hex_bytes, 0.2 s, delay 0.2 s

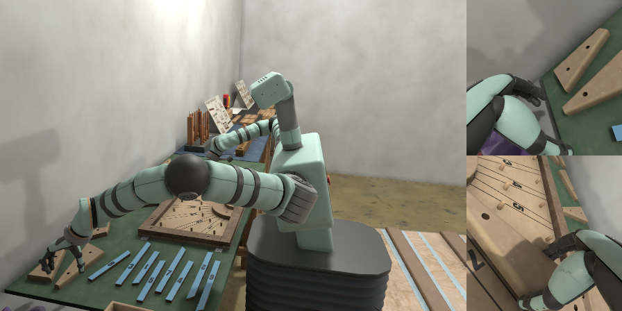R -113 610 1372, -1 100 2, -79 0 -61, 59, tips 12 5 105, 17 75 106, 4 78 105. L -418 570 714, 0 100 0, 100 0 -3, 68, tips 13 1 104, 18 -79 106, 3 -79 105. Base. Camera 638, 1 32 95, 100 -4 0

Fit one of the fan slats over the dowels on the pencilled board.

80180D83F800800800723800800800800800800800800800800800800800800800291800800800800800800800800800800800800
